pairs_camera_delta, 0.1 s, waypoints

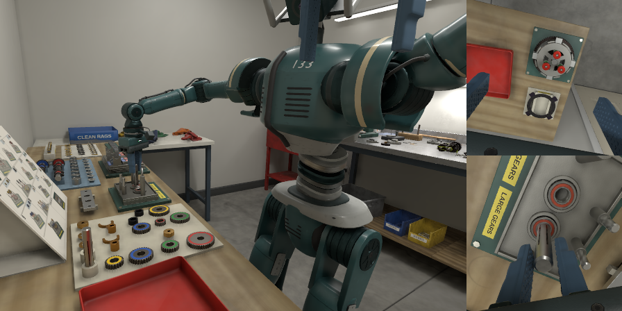R -361 48 1009, -4 97 23, -32 21 -93, 23. L 128 -122 305, -3 97 23, 51 21 -83, 110. Base. Camera 379, 3 -97 -23

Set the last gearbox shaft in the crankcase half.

R: position x=+2 y=-37 z=-10 rotation rx=+0.0 ry=+0.1 rz=-0.5 | base forward=+0 left=+0 turn_left=+0.0
